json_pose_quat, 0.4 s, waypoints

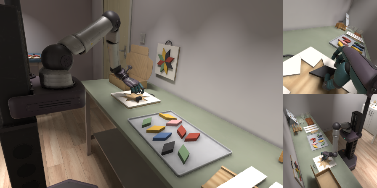R 570 155 56, 36 -19 -92, 21 -94 27, 31, tips 16 15 108, 16 79 109, 6 43 75, -10 40 66, -21 39 60. Base. Camera -48 -748 465, 54 76 -35, 83 -55 8
{"arm": {"position": [0.570, 0.155, 0.056], "rotation": [0.119, 0.970, 0.128, 0.168], "gripper": 0.031, "thumb": [0.016, 0.015, 0.108], "index": [0.016, 0.079, 0.109], "middle": [0.006, 0.043, 0.075], "ring": [-0.010, 0.040, 0.066], "little": [-0.021, 0.039, 0.060]}, "base": [0.000, 0.000, 0.000]}

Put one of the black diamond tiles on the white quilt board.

{"arm": {"position": [0.572, 0.156, 0.023], "rotation": [0.133, 0.969, 0.126, 0.165], "thumb": [0.015, 0.015, 0.108], "index": [0.015, 0.079, 0.109]}}
